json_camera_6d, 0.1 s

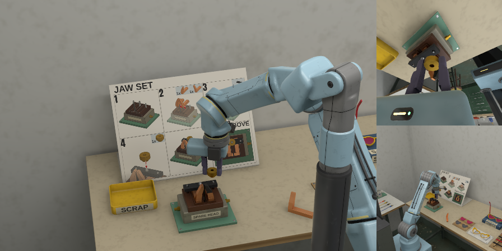R 78 121 1656, 4 87 49, 97 7 -21, 27. Base. Camera 1877, -4 -87 -50
{"arm": {"position": [0.078, 0.121, 1.656], "rotation": [0.222, -0.488, 0.844, 0.974, 0.074, -0.213], "gripper": 0.027}, "base": [0.000, 0.000, 0.000]}

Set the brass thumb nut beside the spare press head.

{"arm": {"position": [0.111, 0.128, 1.663], "rotation": [0.548, -0.429, 0.718, 0.836, 0.238, -0.495], "gripper": 0.000}, "base": [0.000, 0.000, 0.000]}
